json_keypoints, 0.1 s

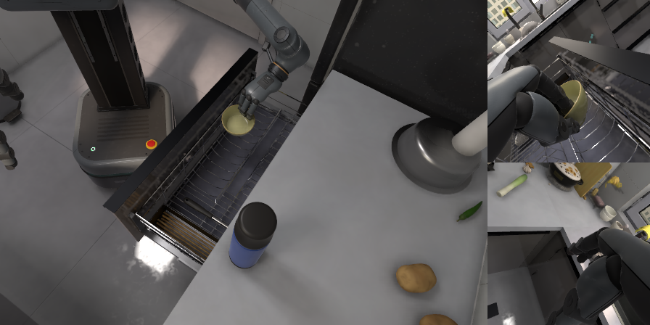R 585 42 558, 0 0 -100, 100 0 0, 96, tips 17 -13 122, 29 106 124, 6 107 125, -18 107 121. L 302 467 194, 9 -24 -97, -60 77 -24, 0, tips 17 -40 123, 24 -55 125, 6 -52 123, -13 -56 122. Camera 882 300 937, -46 15 -87, 16 98 9
{"right": {"points": [585.1, 42.0, 678.0, 527.1, 42.1, 558.0, 643.1, 42.0, 558.0], "thumb": [16.8, -12.7, 121.9], "index": [29.1, 105.9, 123.5], "middle": [5.6, 107.0, 124.6], "ring": [-18.0, 106.8, 121.1]}, "left": {"points": [290.8, 495.4, 310.5, 295.9, 474.7, 192.0, 307.8, 459.4, 196.9], "thumb": [17.0, -39.8, 123.2], "index": [24.2, -54.9, 125.0], "middle": [5.6, -51.6, 123.2], "ring": [-13.3, -55.6, 121.6]}}

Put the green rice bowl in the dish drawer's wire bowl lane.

{"right": {"points": [585.1, 42.2, 677.6, 527.0, 42.2, 557.6, 643.0, 42.2, 557.6]}, "left": {"points": [289.0, 493.0, 269.1, 294.3, 472.3, 150.6, 306.1, 456.9, 155.5], "thumb": [21.5, -72.3, 105.7], "index": [22.2, -33.6, 114.2], "middle": [5.6, -44.7, 119.4], "ring": [-12.8, -49.3, 119.0]}}
